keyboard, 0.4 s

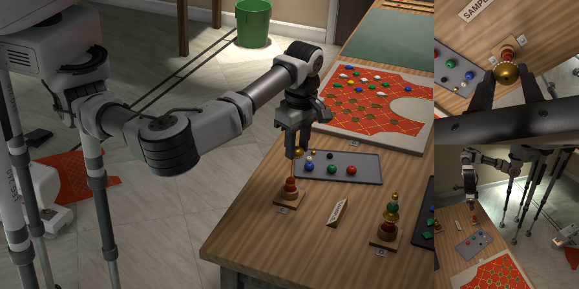R 175 754 1086, 1 100 0, -75 1 -67, 35. Camera 907, 0 56 83, 100 0 0

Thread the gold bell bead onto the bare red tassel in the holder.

> a6 f12 w7 x6
